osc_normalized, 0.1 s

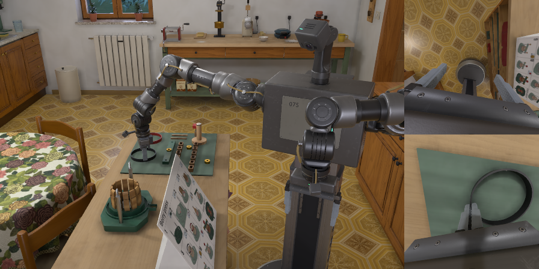R 76 -793 31, 0 0 -100, -71 -70 0, 3. L 538 108 299, 0 0 -100, 0 -100 0, 110. Base. Camera 1411 260 932, -80 -43 -42, -47 88 -2

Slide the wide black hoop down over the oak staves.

[0.000, 0.000, 0.031, 0.000, 0.000, 0.000, 1.00, 0.000, 0.000, 0.000, 0.000, 0.000, 0.000, -1.00, 0.000, 0.000, 0.000]
